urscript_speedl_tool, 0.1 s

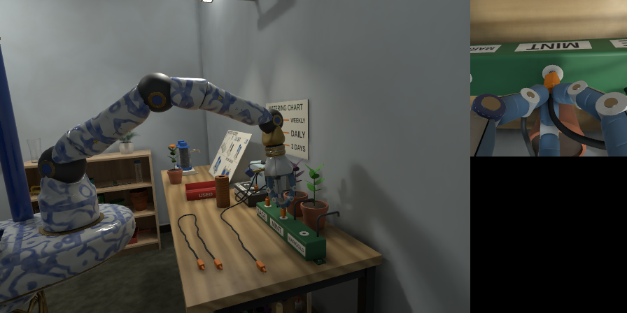R 132 285 767, 12 99 -6, 28 2 96, 4, tips 0 -9 147, 11 6 146, -7 5 147. Base. Camera 384, -1 17 99, 100 5 0

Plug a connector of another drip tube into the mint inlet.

speedl(in_tool([0.005, -0.008, 0.014, 0.00, 0.00, 0.00]), a=5)
rq_move(255)
set_thumb([0.000, 0.000, 0.000])
set_index([0.000, 0.000, 0.000])
set_middle([0.000, 0.000, 0.000])
set_base([0.000, 0.000, 0.00])
